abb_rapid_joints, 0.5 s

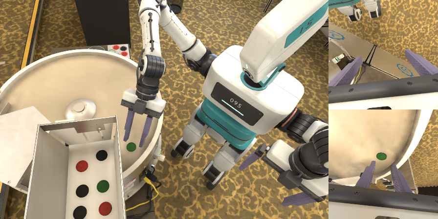R joints -24 138 45 112 116 -53 32, 508 -173 311, 52 22 -83, -38 92 0, 45. L joints 149 39 -110 91 -44 109 -128, 369 209 399, 0 0 -100, 0 100 0, 128. Torso joints 369. Base. Camera 695 54 975, -45 -30 -84, -67 74 9
T_ROB_R: MoveAbsJ [-24.0,137.7,44.7,111.7,115.9,-52.9,31.9], vmax, fine, tool0;
T_ROB_R: g_MoveTo 45.5;
T_ROB_L: MoveAbsJ [149.3,38.8,-109.7,91.3,-44.4,108.7,-128.0], vmax, fine, tool0;
T_ROB_L: g_MoveTo 128.0;
Set_torso [369.4];
Set_base [0.0,0.0,0.0];

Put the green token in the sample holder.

T_ROB_R: MoveAbsJ [-28.6,136.1,46.4,111.7,111.1,-52.1,33.6], vmax, fine, tool0;
T_ROB_L: MoveAbsJ [149.3,38.9,-109.7,91.3,-44.4,108.8,-128.0], vmax, fine, tool0;
Set_base [-0.2,0.0,0.0];
